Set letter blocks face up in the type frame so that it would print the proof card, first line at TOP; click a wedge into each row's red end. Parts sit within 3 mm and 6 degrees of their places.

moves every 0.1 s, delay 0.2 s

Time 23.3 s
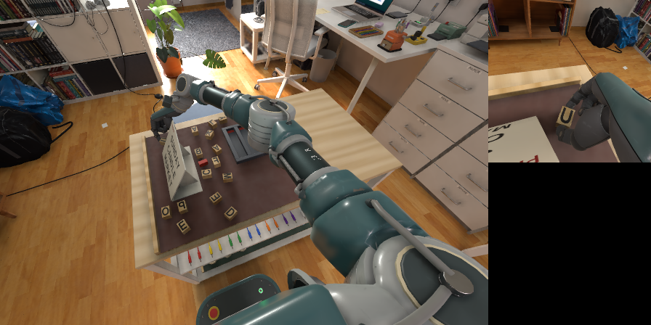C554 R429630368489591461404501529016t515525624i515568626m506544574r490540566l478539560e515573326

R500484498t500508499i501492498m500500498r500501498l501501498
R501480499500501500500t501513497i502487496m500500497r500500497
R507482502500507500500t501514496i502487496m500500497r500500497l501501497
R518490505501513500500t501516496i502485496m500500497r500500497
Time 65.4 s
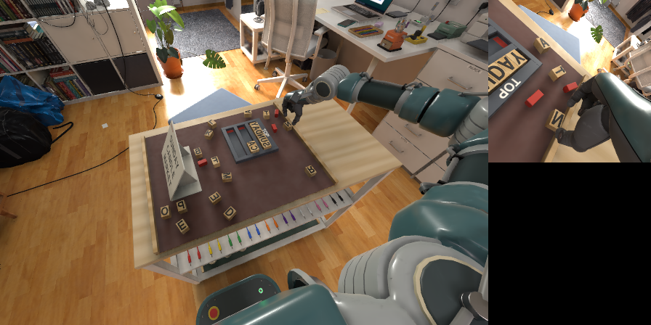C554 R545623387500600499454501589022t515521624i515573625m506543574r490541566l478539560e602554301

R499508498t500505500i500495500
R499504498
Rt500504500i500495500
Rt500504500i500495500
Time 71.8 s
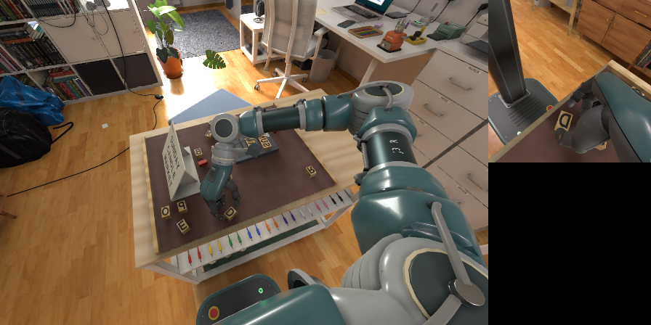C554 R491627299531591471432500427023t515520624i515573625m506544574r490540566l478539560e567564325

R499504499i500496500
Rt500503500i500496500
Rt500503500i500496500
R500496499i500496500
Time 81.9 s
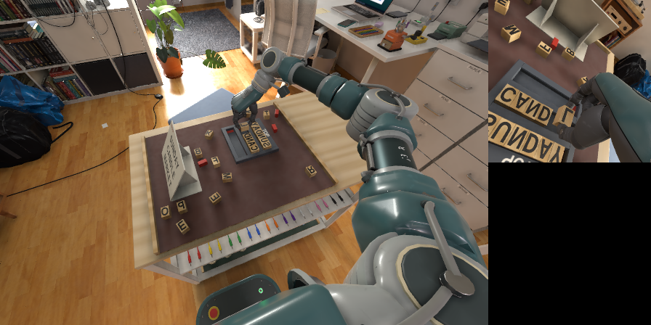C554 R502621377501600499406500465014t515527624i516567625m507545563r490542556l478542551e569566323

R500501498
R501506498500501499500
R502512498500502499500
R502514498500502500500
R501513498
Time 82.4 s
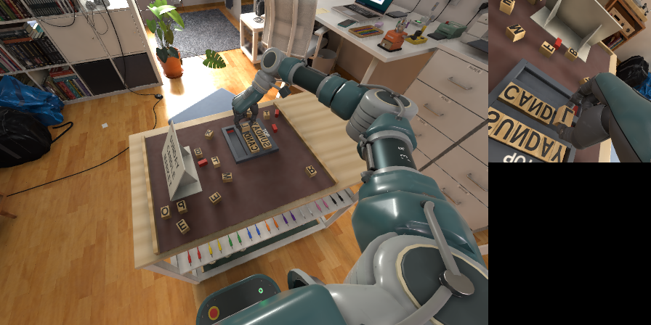C554 R503622377501600499406501465014t515527624i516567625m507545563r490542556l478542551e570567323

R500509497
R500506496
R501504497
Rt502509498i501489497r500501500
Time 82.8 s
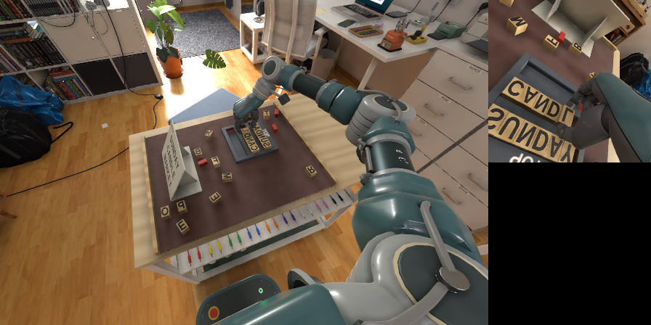C554 R503627376501600499406501467013t515528624i516567625m507545563r490542556l478542551e570569323

R500501498t501503499i501496499
R500502498t500499500i500501500r500499500
R500501498t500499500i500501500r500499500
R499499498t500498500i500502500
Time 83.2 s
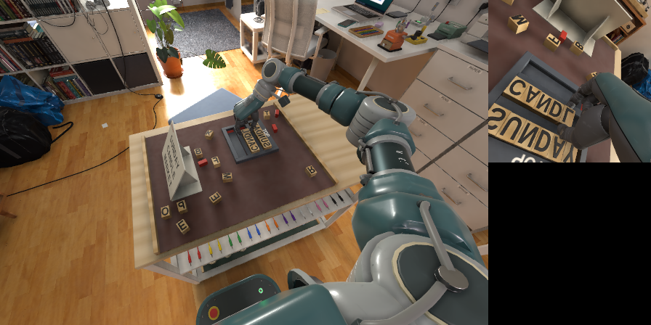C554 R503628376501600499406501467014t514527624i515568625m507545563r490543556l478542551e570569322

R499489498t500498500i500503500
R498480497t501497500
R496481489501499500500t501496500i500503500m500499504r500500503l500500502
R493489478502497500500m500498507r500499504l500499503e512493496
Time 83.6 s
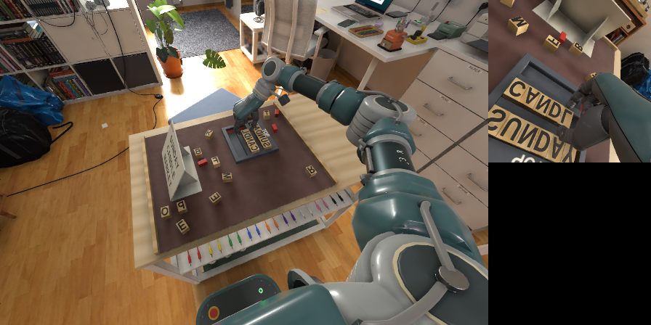C555 R503625376501600499406501467018t514525624i515570625m507545563r490542556l478542551e570569322

R488493463503494501500m500498508l501498506
R483492450504493502500m500500506r500499506
R481494442504492502500t500499500m500501504l500500503
R481495441504491502500r499500504l500500502
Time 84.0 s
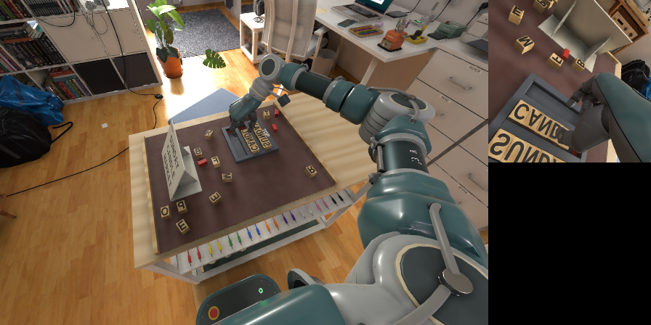C555 R499621365500600502408501461021t515521624i515573625m507543570r491541560l479540555e575566321

R481498442504491503500m500500502l500500502e513499492
R481499442504492503500r500500502
R481501442504492503500r500500501
R481504442504491503500l500499501
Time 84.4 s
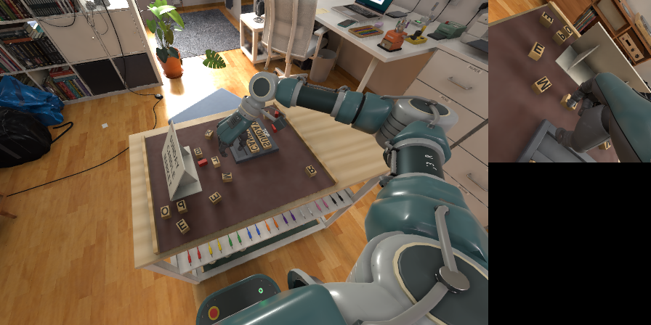C554 R490619340496599510414501450022t515521624i515573625m507543574r490540565l479540559e584565316

R481506442504491503500
R482506444503492503500
R486505457502494502500e495502503
R491503473502496501500e497502502
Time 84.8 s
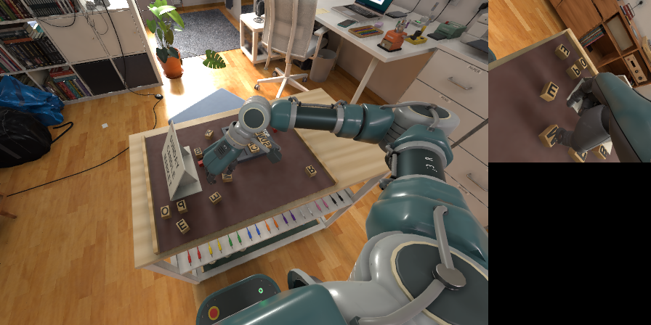C554 R483621319491599514420501441022t515521624i515573625m507543574r490540566l478539560e584567315

R496501487501498501500e499502500
Re500502499
hold
hold
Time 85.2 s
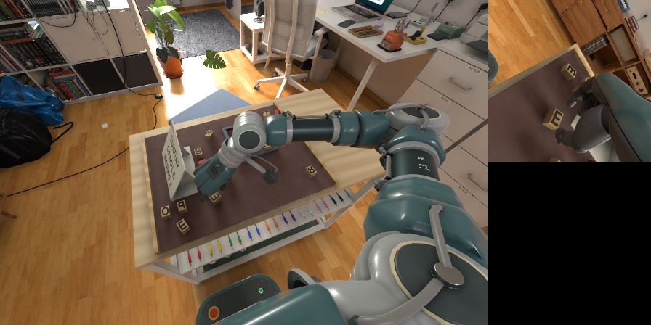C554 R480622310489598516423501437022t515521624i515573625m507543574r490540566l478539560e583569316

R498508500
R498516500499500501500
R498518499
R499514499t500502500i500498500
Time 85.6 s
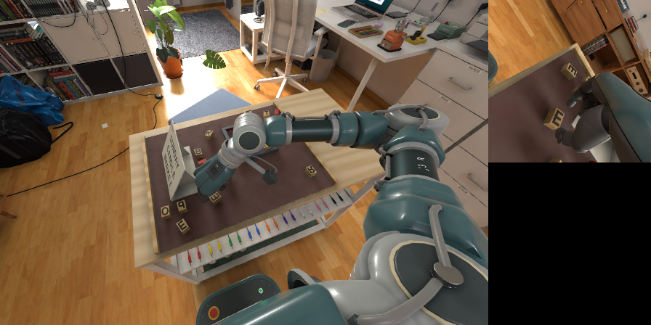C554 R480625310488598515423500437022t515521624i515573625m507543574r490540566l478539560e582570316

R499509499t500504500i500495500
R500505499
Rt500503500i500495500
R500500499t500503500i500495500
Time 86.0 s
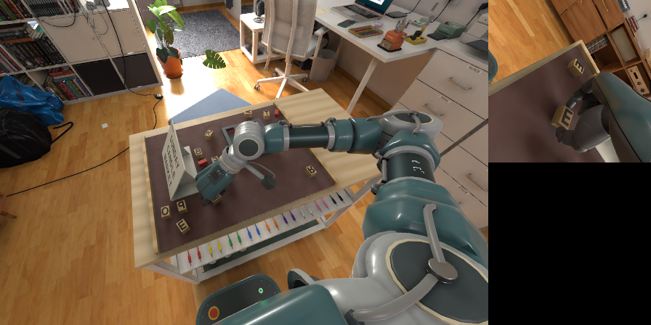C554 R480629310488598515423500437019t515523624i515570625m507543574r490540566l478539560e582572316

R499496499
R499491499t500501500i500497499
R500484499t501507499i501493498m500500498r500500498l501501498
R500479501t501513497i502488496m500500497r500500497
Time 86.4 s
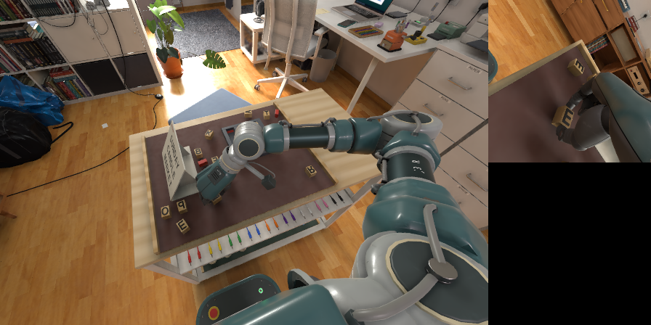C554 R480629310488598515423500437016t515524624i515567626m507543574r490540566l478539560e582572316

R502482508500501500500t501514497i502488497m500500497l501501497
R505488518500502500500t501514496i502487496m500500497r500500497
R510491537500505500500m500500497r500500497l501500498e508490497
R514490552500507500500m500500497l500500498
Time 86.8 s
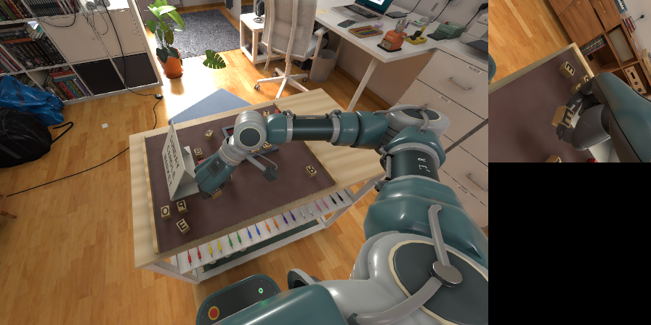C554 R481621314488598515422500438014t515526624i516566625m507543571r490540563l479540557e583569316

R516491560500508500500t501513497m500500497r500500497l500500498
R517494560501508500500
R517497561501508499500m500500497r500501497l500501498
R517499561500508499500
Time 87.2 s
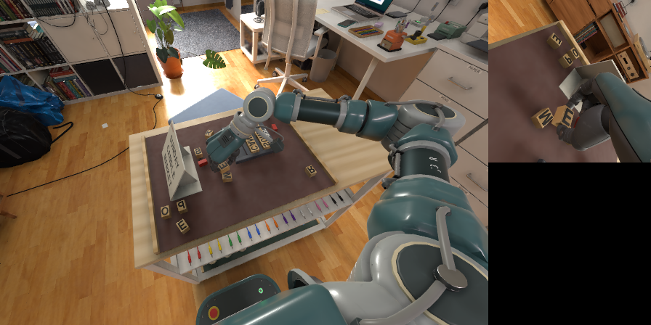C554 R487618337489598516416499446014t515526624i516566625m507544567r490540560l479540554e585566315

R516501561500508500500t501514497i501487497m500500497r500501498l500501498e491499506
R516503560501508500500
R517504560501508499500
R515505557501508500500m500501499r500501499l500501499
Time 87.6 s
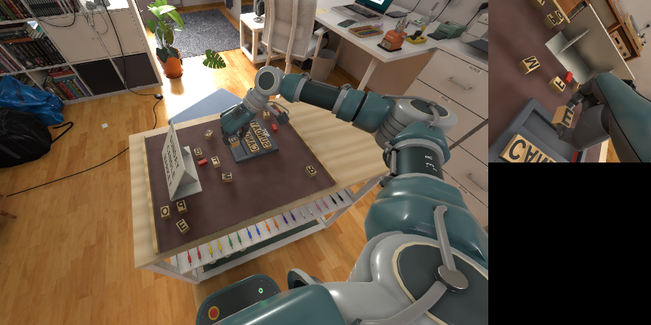C554 R494619359491598516411499455014t515526624i515566625m507544564r490541558l478541552e583566316

R512505544501506500500
R507503527501504499500
R503500512r499501499
hold
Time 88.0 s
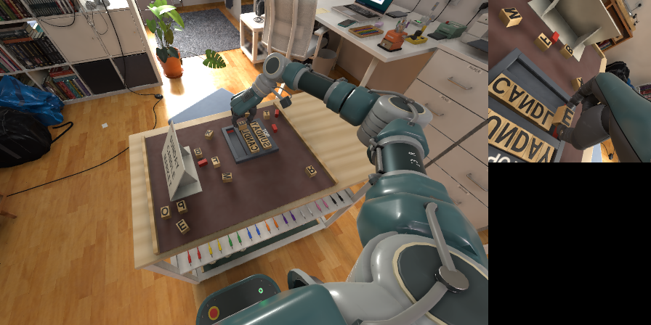C555 R500621381493598517407500464014t515526624i515566625m507545563r490542557l478542551e574568321

R500499499501500500500
hold
R500501498
R500506498
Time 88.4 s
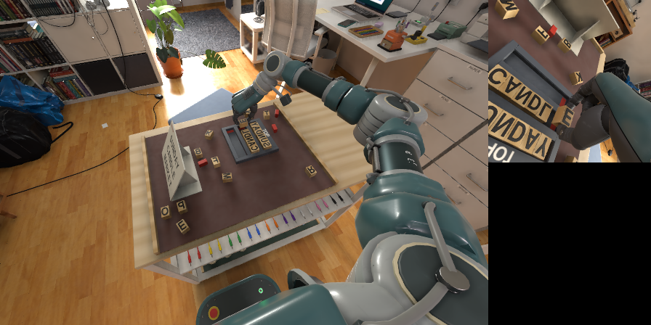C554 R501621382493598518407500464014t515526624i515566625m507545563r490543556l478542551e574568321

R500511498
R499513498500501500500
R499512498e499502500
R500509497
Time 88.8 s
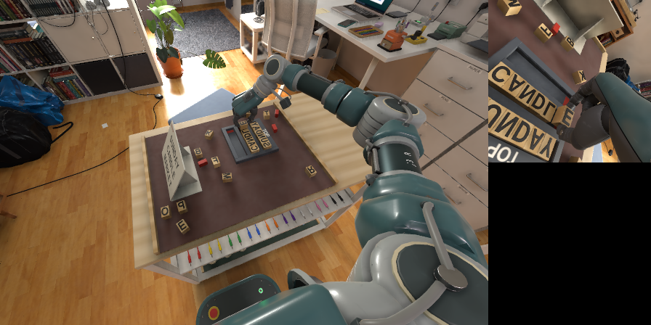C554 R501624382493598518407500464014t515526624i515566625m507545563r490543556l478542551e574569321

R501505496
R501503496
R501501497
R500501498
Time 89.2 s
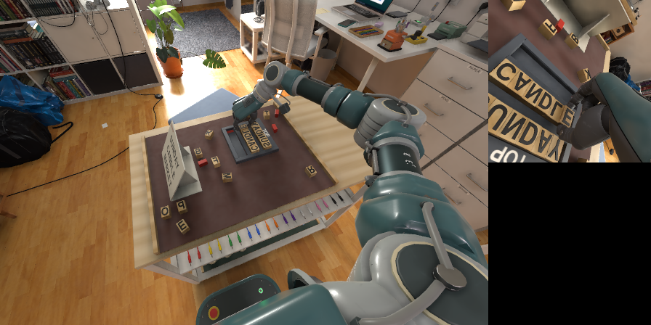C554 R501628381493598518406500465014t515526624i515566625m507545563r490543556l478542551e574569321

Rt502510498i502489497
Rt501503499i501496499
R499501499t500499500i500501500
Rt500499500
R499498499t500498500i500502500
R499489499t500498500i500503500
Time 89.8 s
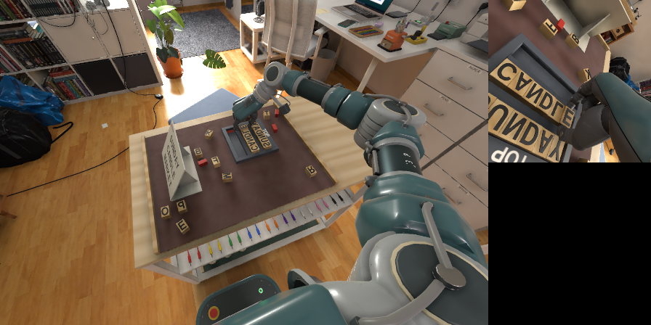C554 R501628381493598518406500465016t514525624i515567625m507545563r490543556l478542551e574570321

R498480497t500498500
R497481490500501500500t500496500i500505500m500499504r500498502l500499501
R495488479498502499500t501497500m500499507r500498506l501497503
R491492465496504498500t501498500m500498507r500500505l500499503
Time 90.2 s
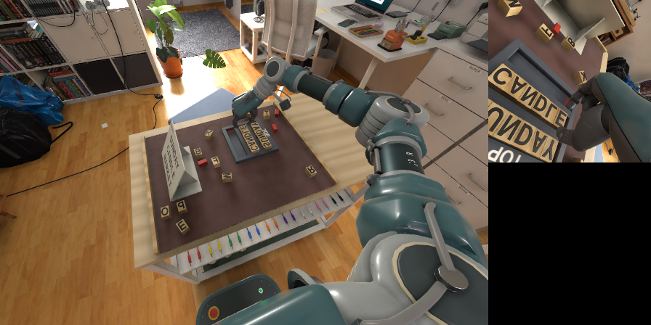C555 R501623380493598518406500465019t514523624i515570625m507545563r490543556l478542551e575568320

R488492453495505498500m499500506r500500503l501499505
R486493446495506498500m499500504r500500502l501499504e519492490
R486496445494507499500m500501503r500500502l500500503
R486499445494507499500r500500502l500500502
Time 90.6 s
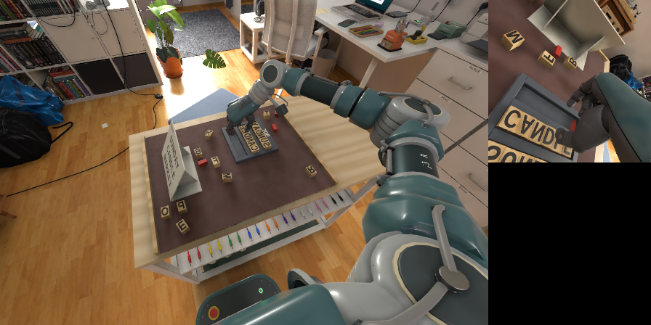C554 R496619362497599513404501472023t515520624i515574625m506543572r490541562l478540557e583565317

R486502445494506499500r500500502l500500502
R486505446494506499500m500500501r500500502
R487507448494506499500r500500502
R490506460495505499500
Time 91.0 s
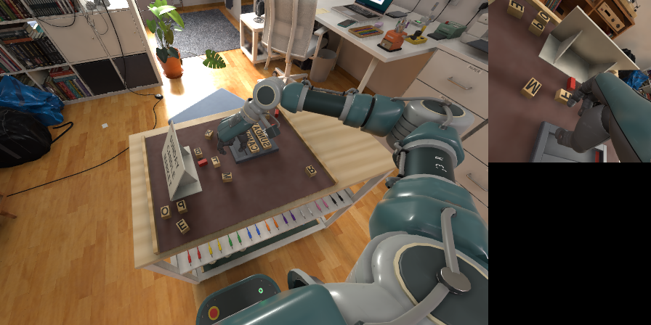C554 R490620340500600505402501481023t515520624i515574625m507544574r490541564l478539559e587565314

R494503474497503499500r500499501l501500500
R497501488498502500500
hold
R499500499
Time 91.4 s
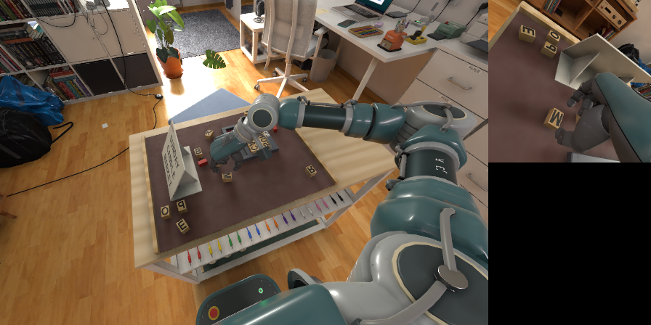C554 R488622329501600500401501486023t515520624i515574625m507543574r490540566l479539559e588565313

hold
hold
hold
R500508498500499500500e498499501
R500516498
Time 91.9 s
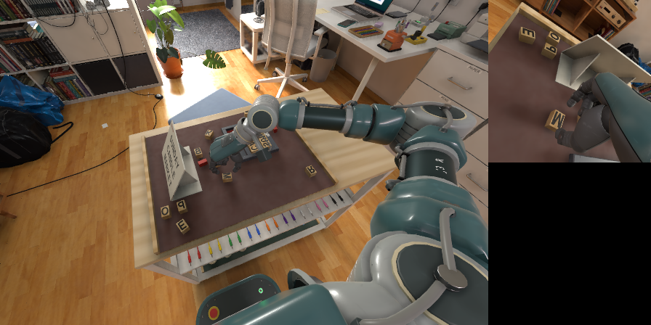C554 R488622329501600500401500487023t515520624i515574625m507543574r490540566l479539559e588566313

R499518499
R499514499500500499500t500502500i500497500
R499509499t500504500i500495500
R500504499i500495500
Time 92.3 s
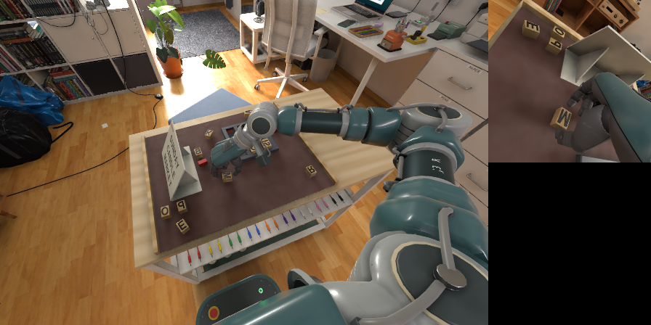C554 R488628328501600499401501486023t515520624i515574625m507543574r490540566l479539559e588566313

R500501499t500504500i500495500
Rt500503500i500495500
R499496499t500503500
R499491499t500501500
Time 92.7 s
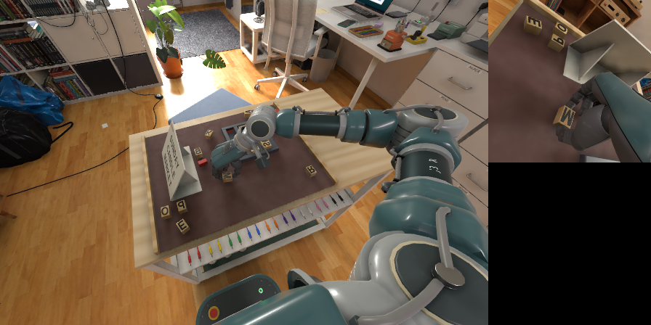C554 R488629328501600499401501486016t515525624i515568626m507543574r490540566l479539559e587567313

R499483499t500506499i501492498m500500499r500500499l500500499
R500479500t501512497i502487496m500500497r500500497l500500497
R503482505500498500500t501514497i502486496
R506488513500496500500t501515496i502486496m500500497r500500497
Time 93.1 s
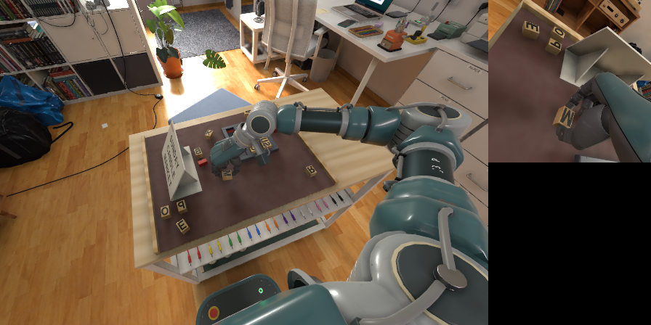C554 R488625328501600500401501485015t515525624i515566625m507543574r490540565l479539559e587566313

R512491526500493500500m500500497r500500497l501501498
R517491536500491500500m500500497l501501498
R520496542500489500500m500500497r500500497l501501498
R520501541500489500500m500500497r500501497l500500498
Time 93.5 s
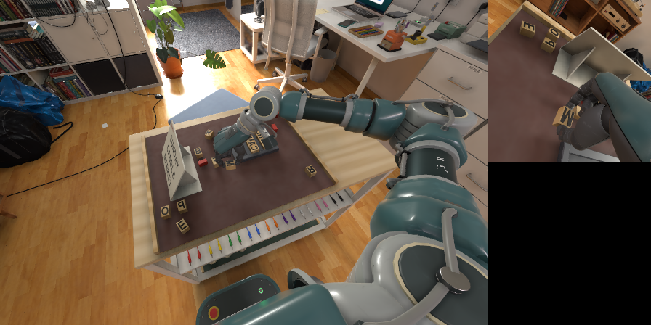C554 R491620336501600499402501479014t515526624i515565625m507544570r490540561l479540556e588564314

R515504531500491500500
R509503519500494500500m500500497r500501497l500500498
R504502508
hold
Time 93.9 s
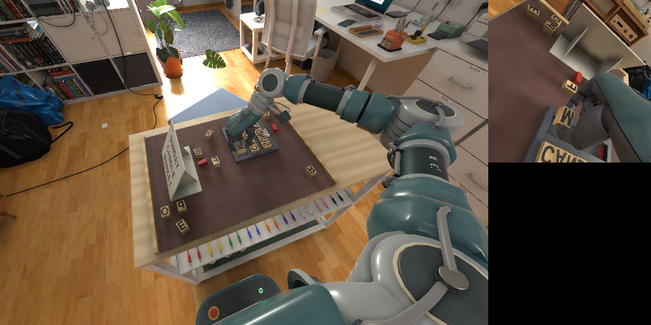C554 R499620351500600499406500465014t515526624i515566625m507544566r490541558l479540553e585566315

Rm500501498r500501499l500501499
R499499498
R499500498
R499505498r500502499e500499500
R499511498501501499500
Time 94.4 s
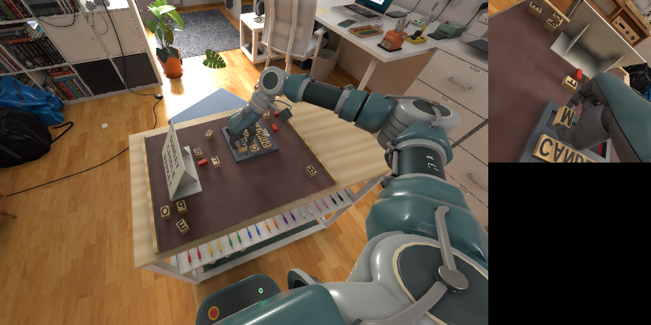C554 R499621352501600499407500464014t515526624i515566625m507544563r490542556l478541552e584566316

R499513498
R499513497500501500500
R501509497
R501506496
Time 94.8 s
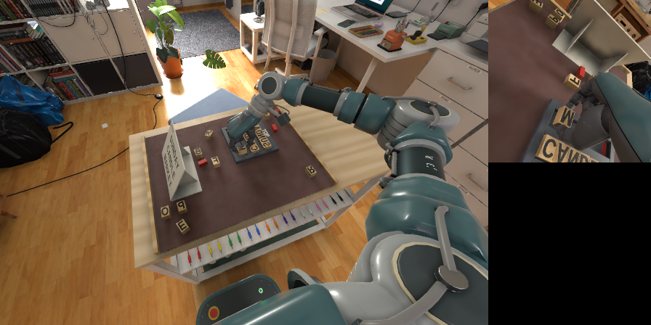C554 R499625352502600499406501465014t515526624i515566625m507545563r490543556l478541551e584567316

R500503497
Rt501511498i501490498
R500501499t501504499i501496499
R500501499t500499500i500501500
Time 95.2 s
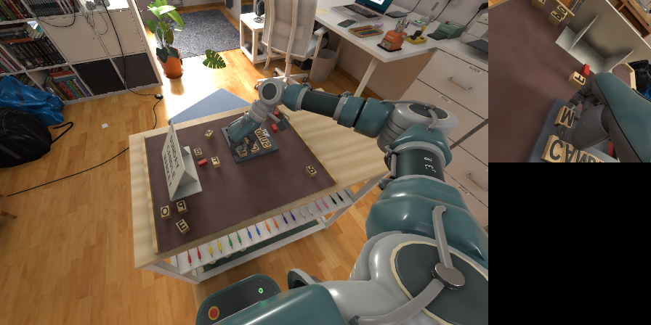C554 R499628351501600499406501465014t515526624i515565625m507545563r490543556l478541551e584568315

R499500499t500499500
R498498499t500498500i500502500
R498489499t500498500i500503500
R499480499500501500500
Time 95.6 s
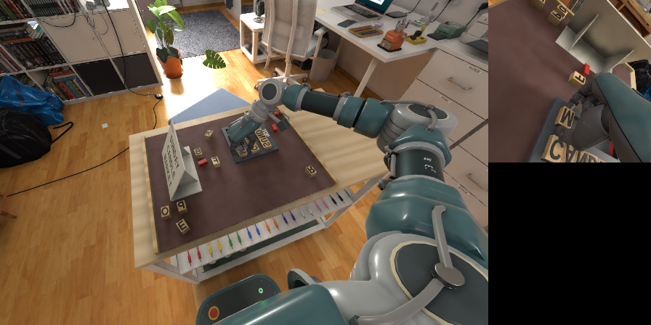C554 R500628351501600499406501465017t514524624i515566625m507545563r490543556l478541551e584568315

R500482502500507500500t500497500i500505500m500500502r500499501l500499501
R501491507500514500500t501498500m500499506r500499502l500499504
R501496514499525499500m500498507r500498506l500499503
R502495519498535499500m499499507r500499504l501499506e512491493
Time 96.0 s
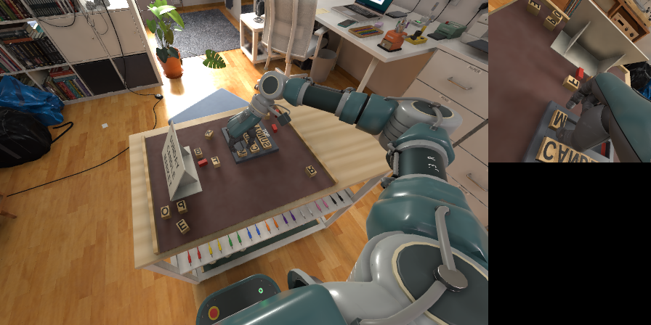C554 R499622352501600499404501471021t514521624i515571625m507544564r490543556l478541552e585566315

R502495522498540500500m499500505r500498506e510491494
R503495522498541501500m500501504r500499505l501499504e510490494
R502496522498541501500e505493497
R503496521498541501500
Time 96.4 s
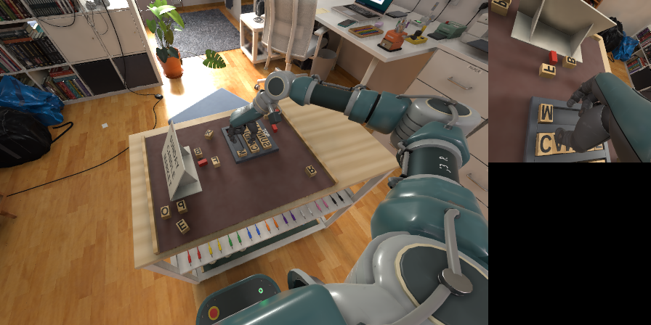C554 R500621360501600496402502520023t515520624i515573625m506543572r490541563l479539558e589562313

R502497521498541502500
R503498521498541502500r500500501
R502498521499541502500
R502498521499541502500
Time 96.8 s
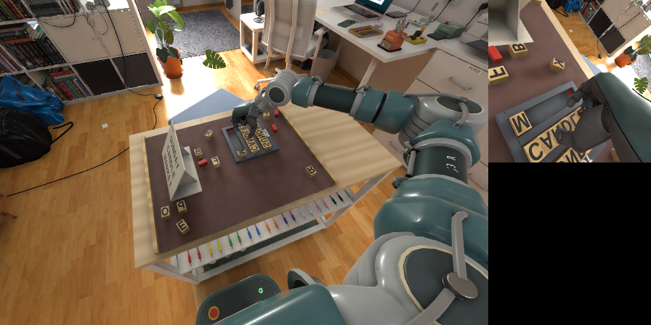C554 R502620368497600494424502565023t515520624i515573625m507544574r490540565l479539559e590561312

R502498521499542502500
R503499521500542502500e479503514
R502500521500541502500
R502500521500541502500
